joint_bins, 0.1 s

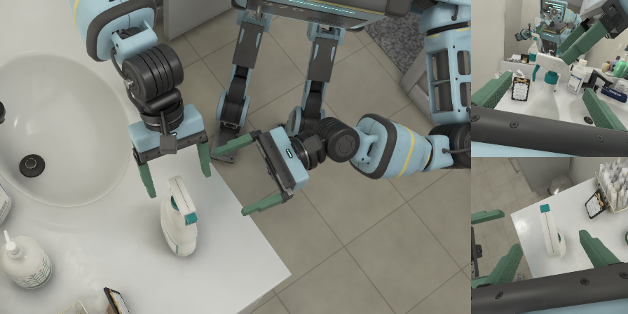R joints -14 140 58 95 116 -57 13, 604 -188 285, 44 29 -85, 56 -83 1, 89. L joints 94 22 -64 109 -157 30 -138, 571 -94 242, 56 -83 -1, -83 -56 -1, 110. Torso joints 350. Camera 970 -129 1262, -40 3 -92, -16 98 10

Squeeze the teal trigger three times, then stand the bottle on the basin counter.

131 127 129 127 130 124 127 222 128 128 128 128 128 128 128 254 128
